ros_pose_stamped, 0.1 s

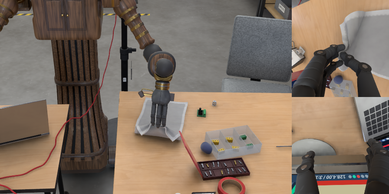R 661 -452 115, 0 0 -100, 0 100 0, 126, tips 0 -75 145, 23 74 147, 0 74 147, -23 74 147. L 633 412 99, 39 -9 -91, -89 21 -40, 2, tips 0 9 145, 23 2 145, 0 -11 149, -23 2 144. Camera 1901 248 1085, -83 7 -56, 7 100 3
right_pose: {position: {x: 0.6608, y: -0.4520, z: 0.1147}, orientation: {x: 0.000, y: -1.000, z: 0.000, w: 0.001}}
right_gripper: {position: 0.1261}
right_thumb: {thumb_x: 0.0000, thumb_y: -0.0753, thumb_z: 0.1451}
right_index: {index_x: 0.0230, index_y: 0.0736, index_z: 0.1467}
right_middle: {middle_x: 0.0000, middle_y: 0.0736, middle_z: 0.1467}
right_ring: {ring_x: -0.0230, ring_y: 0.0736, ring_z: 0.1467}
left_pose: {position: {x: 0.6332, y: 0.4122, z: 0.0995}, orientation: {x: -0.608, y: 0.767, z: -0.162, w: 0.128}}
left_gripper: {position: 0.0016}
left_thumb: {thumb_x: 0.0000, thumb_y: 0.0086, thumb_z: 0.1449}
left_index: {index_x: 0.0230, index_y: 0.0020, index_z: 0.1448}
left_middle: {middle_x: 0.0000, middle_y: -0.0106, middle_z: 0.1489}
left_ring: {ring_x: -0.0230, ring_y: 0.0018, ring_z: 0.1443}

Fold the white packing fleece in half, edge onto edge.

right_pose: {position: {x: 0.6608, y: -0.4520, z: 0.1147}, orientation: {x: 0.000, y: -1.000, z: 0.000, w: 0.000}}
left_pose: {position: {x: 0.6126, y: 0.4174, z: 0.1293}, orientation: {x: -0.603, y: 0.760, z: -0.192, w: 0.150}}
left_gripper: {position: 0.0000}
left_thumb: {thumb_x: 0.0000, thumb_y: -0.0018, thumb_z: 0.1400}
left_index: {index_x: 0.0230, index_y: 0.0032, index_z: 0.1442}
left_middle: {middle_x: 0.0000, middle_y: 0.0024, middle_z: 0.1437}
left_ring: {ring_x: -0.0230, ring_y: 0.0023, ring_z: 0.1441}
